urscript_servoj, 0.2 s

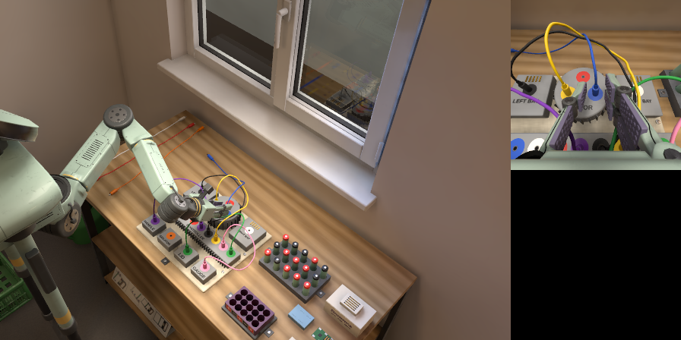R joints -27 104 93 135 132 95 -110, 679 -222 899, 79 0 -61, 0 -100 1, 28. Torso joints 617. Base. Camera -35 -1012 2170, 52 47 -71, 70 -71 4
servoj([-0.4713, 1.8216, 1.6295, 2.3559, 2.2963, 1.6557, -1.9247])
rq_move(196)
set_torso([0.617])
set_base([0.000, 0.000, 0.0000])

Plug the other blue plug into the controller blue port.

servoj([-0.5317, 1.8694, 1.4576, 2.3844, 2.1354, 1.6572, -1.8295])
set_base([0.000, 0.000, 0.0001])
